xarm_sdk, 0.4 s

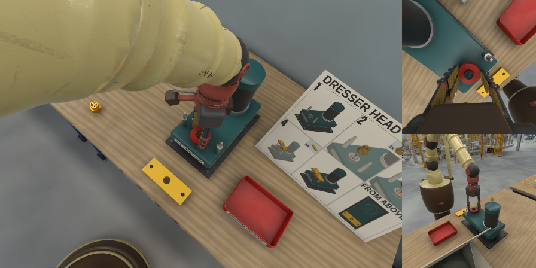R 639 174 978, 1 0 -100, -55 -83 -1, 54. Camera 424 10 1514, 36 27 -89, 79 -60 13
arm.set_servo_cartesian([639.0, 174.4, 978.3, -179.6, -0.2, -33.6])
arm.set_gripper_position(345)

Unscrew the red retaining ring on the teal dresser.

arm.set_servo_cartesian([639.3, 174.5, 978.6, -180.1, -0.4, 14.4])
arm.set_gripper_position(281)
